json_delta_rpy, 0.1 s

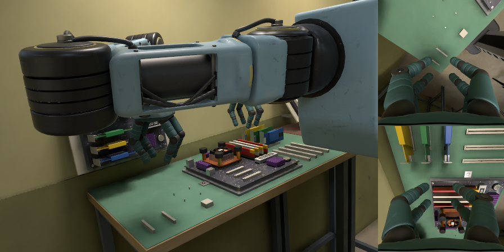R 517 -129 111, 0 1 -100, -100 0 0, 42, tips 19 -29 131, 19 29 131, -19 29 131, -19 -29 131. L 346 300 151, 0 0 -100, -79 -62 0, 33, tips 19 24 131, 19 -24 131, -19 -24 131, -19 24 131. Base. Camera -227 592 350, 82 -54 -22, -57 -82 -11

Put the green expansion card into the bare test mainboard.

{"right": {"position": {"x": 6.7, "y": -21.6, "z": -5.2}, "grip": 0.38}}
